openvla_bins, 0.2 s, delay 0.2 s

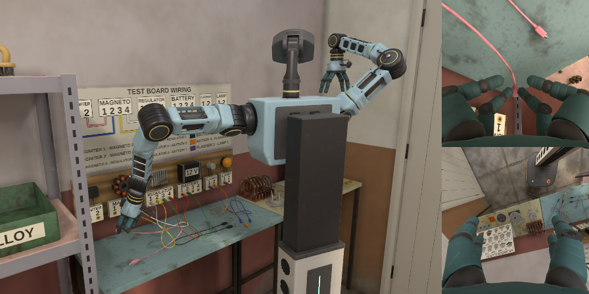R 540 -272 1506, 1 98 22, -93 9 -37, 112, tips 19 -66 131, 19 66 131, -19 66 131, -19 -66 131. L -373 325 1238, -34 91 25, -14 22 -97, 29, tips 19 23 109, 19 -23 109, -19 -11 133, -19 11 133. Base. Camera 692, -1 -98 -22

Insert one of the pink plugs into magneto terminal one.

128 128 128 128 128 128 255 128 128 128 128 128 128 128 128 128 128 128 128 121 117 138 128 168 137 68 128 128 128 128 128 128 128 128 128 128 128 128 128 128 128
